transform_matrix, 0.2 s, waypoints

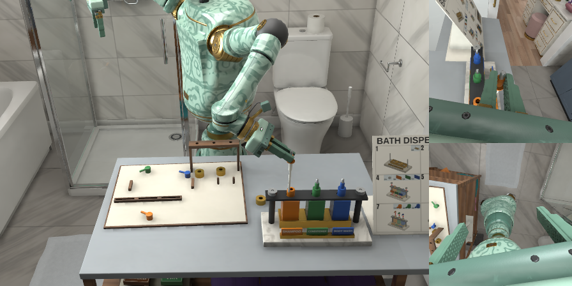R 443 -118 438, 0 0 -100, 0 -100 0, 110. L 93 767 290, -69 52 -51, 61 79 -1, 12. Base. Camera 668 1741 1032, -29 -80 -53, -93 36 -3
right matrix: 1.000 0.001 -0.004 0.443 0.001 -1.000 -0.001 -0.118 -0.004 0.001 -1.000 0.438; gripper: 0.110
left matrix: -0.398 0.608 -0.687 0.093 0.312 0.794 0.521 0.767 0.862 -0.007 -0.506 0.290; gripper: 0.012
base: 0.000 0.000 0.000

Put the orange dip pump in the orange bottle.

right matrix: 1.000 0.001 -0.004 0.443 0.001 -1.000 -0.001 -0.119 -0.004 0.001 -1.000 0.438
left matrix: -0.398 0.607 -0.688 0.082 0.313 0.795 0.520 0.752 0.862 -0.008 -0.507 0.290; gripper: 0.008
